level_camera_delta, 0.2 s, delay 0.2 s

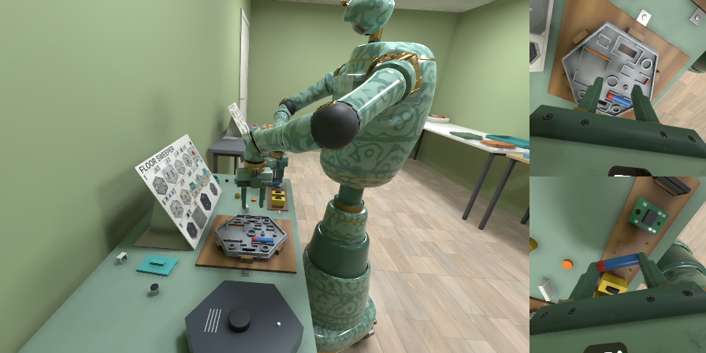R 71 446 1024, 0 100 1, 80 -1 60, 64. L -16 389 700, 0 100 0, 98 0 22, 47. Base. Camera 512, 2 38 92, 100 -6 0

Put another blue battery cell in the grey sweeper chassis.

R475489469500412500490 L500500500 B500500500
